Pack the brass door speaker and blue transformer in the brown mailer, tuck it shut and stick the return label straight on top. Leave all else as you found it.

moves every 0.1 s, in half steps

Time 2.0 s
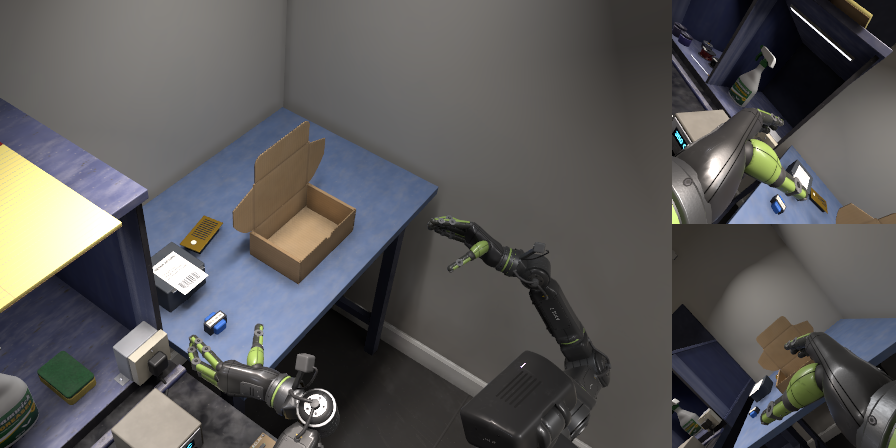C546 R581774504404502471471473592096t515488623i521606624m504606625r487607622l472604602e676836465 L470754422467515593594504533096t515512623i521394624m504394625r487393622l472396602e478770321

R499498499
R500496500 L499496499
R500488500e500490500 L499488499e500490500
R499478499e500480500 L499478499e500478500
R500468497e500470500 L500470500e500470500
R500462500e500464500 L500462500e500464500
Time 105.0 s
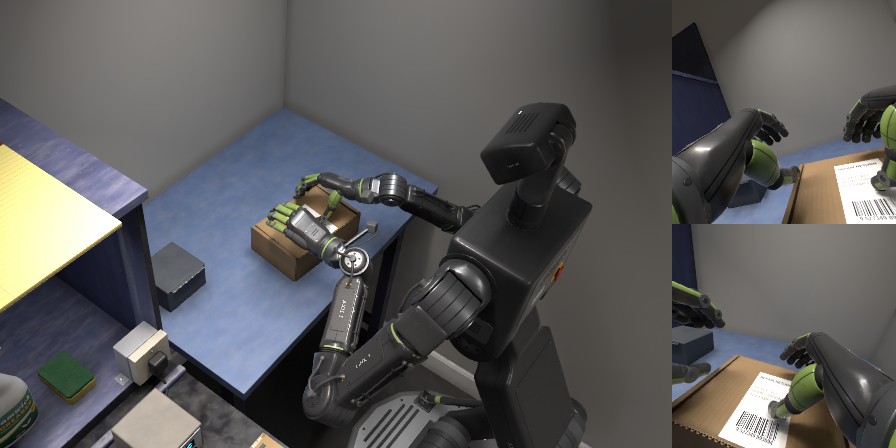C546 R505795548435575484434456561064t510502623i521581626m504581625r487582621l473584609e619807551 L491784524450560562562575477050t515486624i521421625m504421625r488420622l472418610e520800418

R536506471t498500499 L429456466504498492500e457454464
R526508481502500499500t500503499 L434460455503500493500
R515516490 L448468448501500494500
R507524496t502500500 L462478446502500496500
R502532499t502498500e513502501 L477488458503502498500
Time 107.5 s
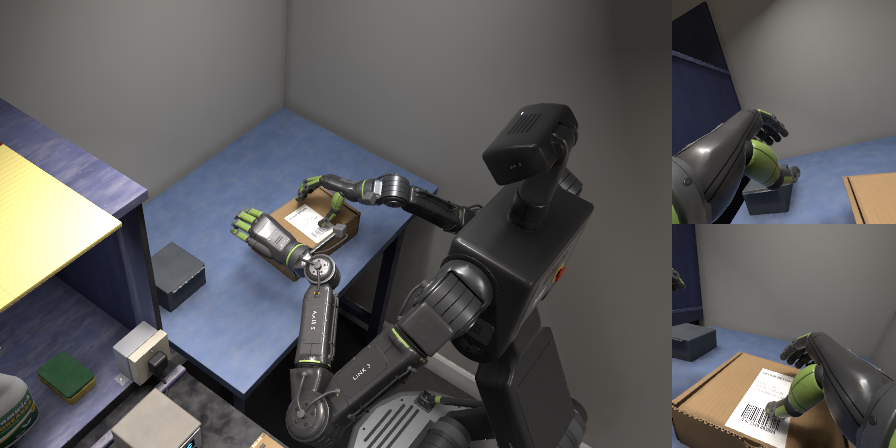C546 R504795549436575484433456560068t512499624i521581626m504581625r487582621l473584609e619807552 L475775509454562564567571480050t515486624i521421625m504421625r488420622l472418610e512785400

R455508544t496506500
R461508538t496508500
R473508528t497509500
R487512516t497508500
R497522507t497507500
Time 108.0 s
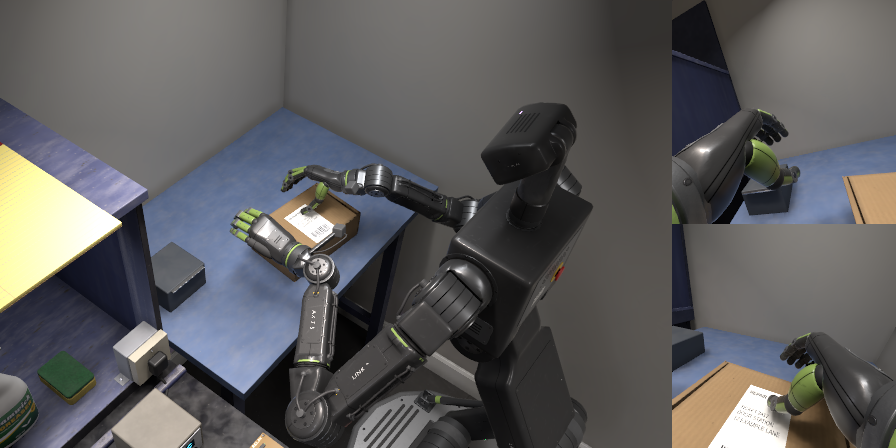C546 R496796556437576484433457560057t514509624i521581626m504581625r487582621l473584609e613803555 L474775509454562564567571479050t515486624i521421625m504421625r488420622l472418610e512785400

R501530504t497505500
R501538504
R499536506
R497532507t493494501
Rt491491501
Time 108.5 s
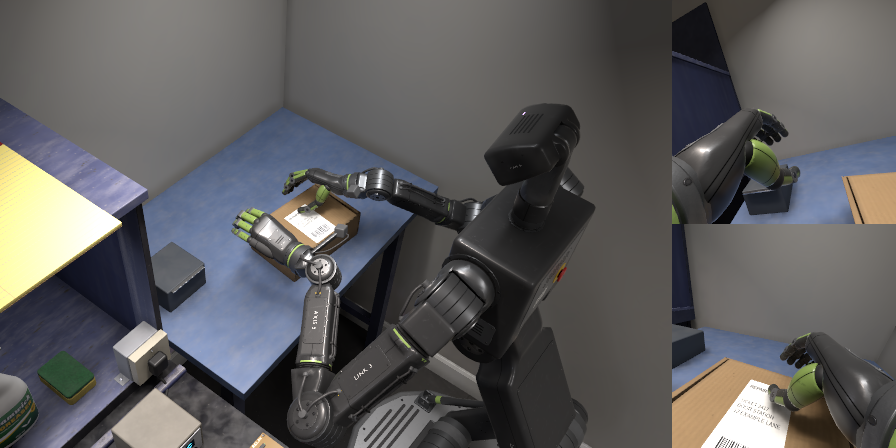C546 R497798556436575484433456560045t519521623i521581626m504581625r487582621l473584609e614804555 L475775509454561564567571480050t515486624i521421625m504421625r488420622l472418610e512785400

Rt489489501
Rt488487501
R493518504t487486501
R493504504t487484500e496496505
R502484513502506499500t487484500
R515462526502512499500t488485499
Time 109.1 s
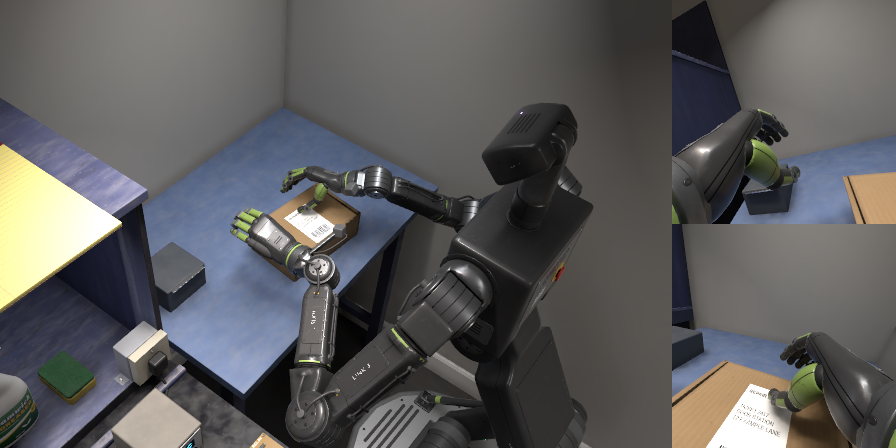C546 R496796557436575485434456561053t513513624i521581626m504581625r487582621l473584609e613803556 L474775509454562564567571480050t515486624i521421625m504421625r488420622l472418610e512785400

R530450542503514501500t492489499
R547444560502516503500t503501500
R554448570501518502500t508507501
R552452571500516500500t508508501
R547456567500516500500e522482536
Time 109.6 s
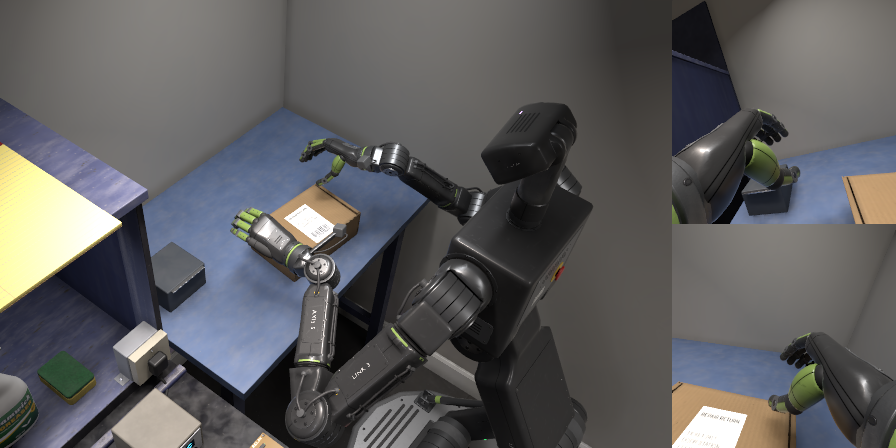C546 R507783574434575495444456570056t513510624i521581626m504581625r487582621l473584609e617801562 L475775509454562564567571479050t515486624i521421625m504421625r488420622l472418610e512785400

R543462560500514500500t502502500
R534470547500510500500t501501500
R525478534503508501500
R517486518
R508494504500502500500
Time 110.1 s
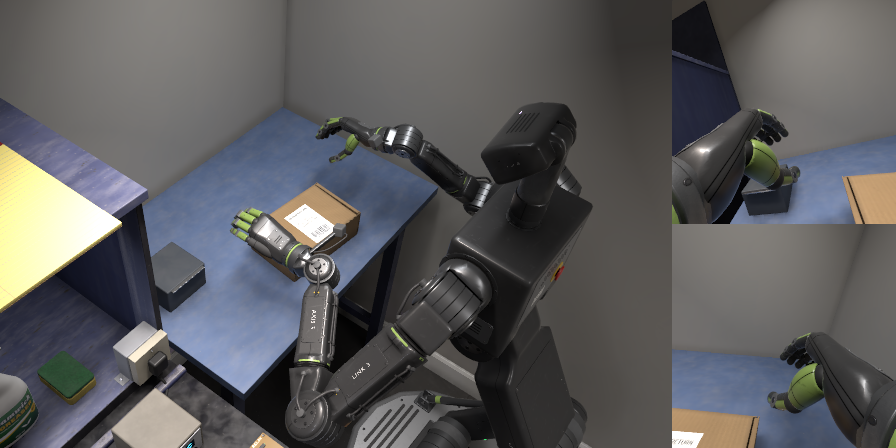C546 R515777586434575502451455575054t515512625i521581626m504581625r487582621l473584609e621798567 L475775510454562564567571479050t515486624i521421625m504421625r488420622l472418610e512785400

hold
hold
R502498499
hold
hold
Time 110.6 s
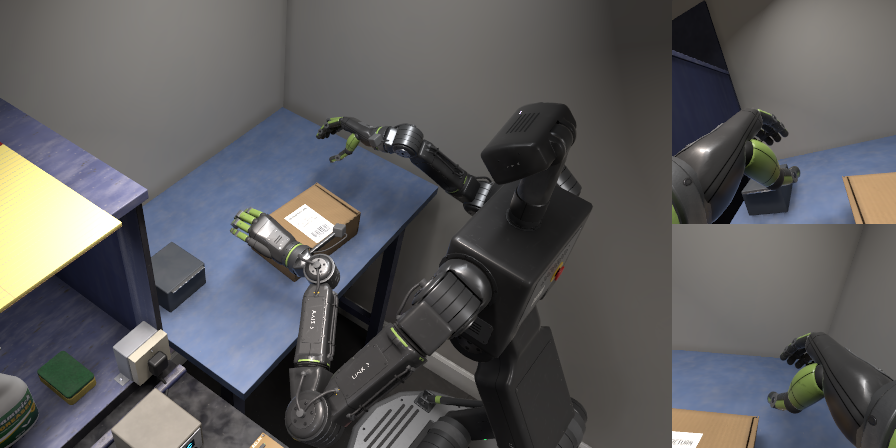C546 R515777586434575502451455575054t515512625i521581626m504581625r487582621l473584609e621798567 L475775509454562564567571479050t515486624i521421625m504421625r488420622l472418610e512785400

hold
hold
hold
hold
hold
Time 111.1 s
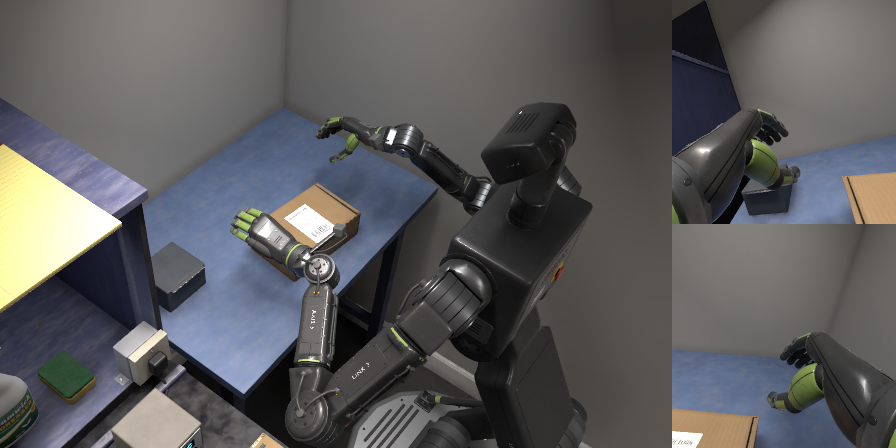C546 R515777586434575502451455575054t515512625i521581626m504581625r487582621l473584609e621798567 L475775509454562564567571479050t515486624i521421625m504421625r488420622l472418610e512785400

done
